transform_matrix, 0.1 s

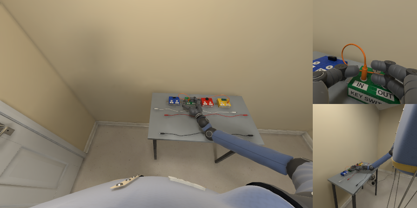R 836 -241 55, 94 31 -13, 31 -95 4, 23, tips 0 -23 159, 15 21 160, -15 24 160. Base. Camera 129 -3 901, 60 4 -80, 6 -100 0
matrix: 0.110 0.314 0.943 0.836 0.078 -0.949 0.307 -0.241 0.991 0.040 -0.129 0.055; gripper: 0.023; thumb: 0.000 -0.023 0.159; index: 0.015 0.021 0.160; middle: -0.015 0.024 0.160
base: 0.000 0.000 0.000

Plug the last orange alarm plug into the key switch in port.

matrix: 0.110 0.314 0.943 0.836 0.078 -0.949 0.307 -0.241 0.991 0.040 -0.128 0.055; gripper: 0.021; index: 0.015 0.022 0.160; middle: -0.015 0.021 0.160
